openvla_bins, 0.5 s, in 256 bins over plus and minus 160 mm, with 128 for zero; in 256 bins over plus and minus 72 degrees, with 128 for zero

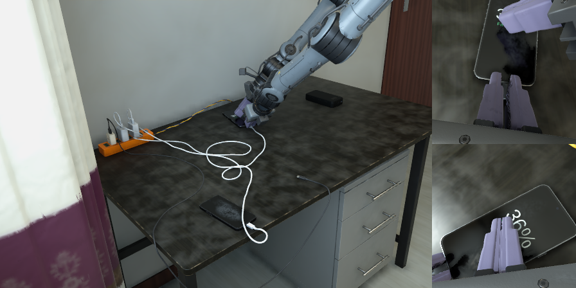R 88 -119 1565, -60 73 33, -7 -46 89, 0. L 124 -77 1493, -23 36 90, 92 -23 32, 10. Base. Camera 1380, -7 -89 -45

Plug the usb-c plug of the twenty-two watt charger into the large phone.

134 138 131 126 128 124 14 129 128 126 128 128 128 0 128 128 128
